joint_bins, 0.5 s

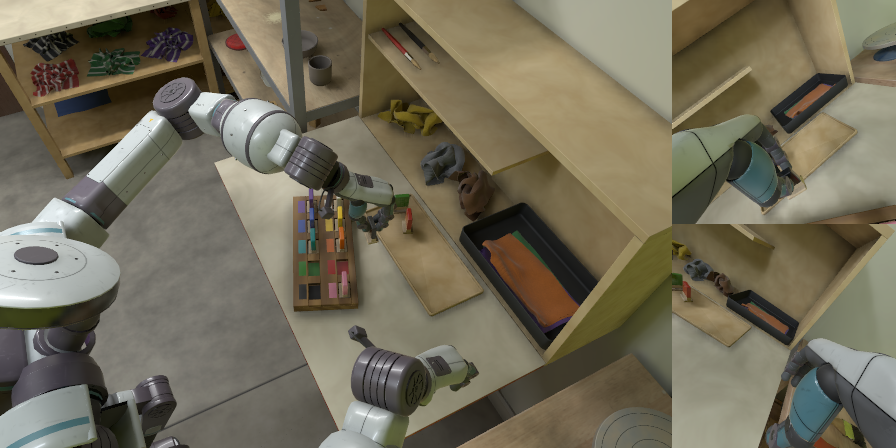R joints 145 72 -84 114 -101 81 -137, 714 -361 148, 0 0 -100, 100 0 0, 74, tips 21 10 153, 30 105 154, 5 106 155. L joints 139 35 -81 105 68 -83 60, 797 21 144, 7 -1 -100, -98 17 -7, 7, tips 21 -44 153, 29 -71 154, 6 -72 154. Torso joints 255. Base. Camera 418 -595 1088, 26 55 -80, 90 -43 0

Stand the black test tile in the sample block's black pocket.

128 128 128 128 128 128 128 160 128 128 128 128 128 128 128 128 128 132 134 135 171 138 121 145 0 128 128 128 128 128 128 128 128 128 129 128 128 128
